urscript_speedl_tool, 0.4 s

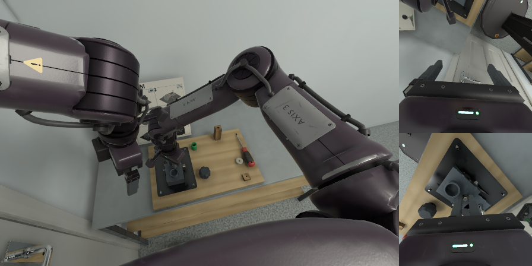R -114 662 340, 0 100 1, -87 0 50, 15. L -182 376 181, -26 96 -10, 56 6 -83, 110. Base. Head -17 52. Camera 749, 0 79 61, 100 0 0

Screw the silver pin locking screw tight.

speedl(in_tool([0.000, -0.002, 0.000, 0.00, 0.00, -0.02]), a=5) # right
rq_move(255) # right
speedl(in_tool([0.000, 0.000, 0.000, 0.00, 0.00, 0.00]), a=5) # left
rq_move(0) # left
set_base([0.000, 0.000, 0.000])
set_head([0.00, 0.00])
